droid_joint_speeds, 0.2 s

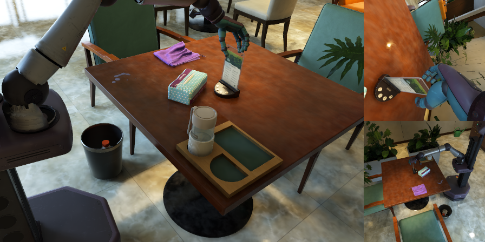R joints -15 48 -11 51 -25 44 6, 784 30 930, 7 -50 -87, 99 12 0, 54, tips 15 12 125, 21 81 126, 4 81 125, -12 82 122, -27 78 109. Torso joints 525. Base. Camera 86 -814 1402, 40 68 -61, 88 -46 7

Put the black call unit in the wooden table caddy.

[0.00, 0.01, -0.01, 0.02, 0.00, -0.03, 0.01, 0.56, 0.000, 0.014, -0.001, 0.000, -0.002, 0.000, 0.000, 0.009, 0.000, 0.000, -0.014, 0.000, 0.000, 0.000, 0.000, 0.000, 0.000, 0.000, 0.00]
